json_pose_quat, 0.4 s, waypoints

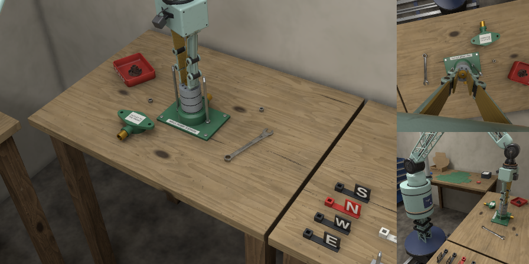R 860 9 151, 0 0 -100, 31 95 0, 26. Camera -50 -753 997, 58 48 -66, 58 -81 -8
{"arm": {"position": [0.860, 0.009, 0.151], "rotation": [0.002, -0.158, -0.987, 0.000], "gripper": 0.026}}

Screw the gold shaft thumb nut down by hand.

{"arm": {"rotation": [0.002, -0.469, -0.883, 0.000], "gripper": 0.014}}
